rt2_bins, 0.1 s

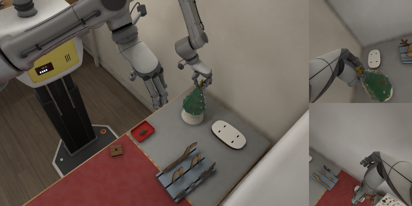R 611 106 650, 0 0 -100, 100 0 0, 104, tips 9 -10 133, 25 112 135, 7 113 135, -11 113 131. L 520 535 280, 0 0 -100, -85 -52 0, 10, tips 17 -39 133, 25 -64 135, 6 -67 135, -11 -60 131. Base. Camera 928 -168 1111, -45 43 -78, 67 74 2

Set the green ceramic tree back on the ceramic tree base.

0 128 128 128 128 128 128 0 128 128 128 128 128 128 128 128 128 128 128 128 129 129 127 128 128 128 255 128 128 128 128 128 128 128 128 128 128 128 128 128 128 128
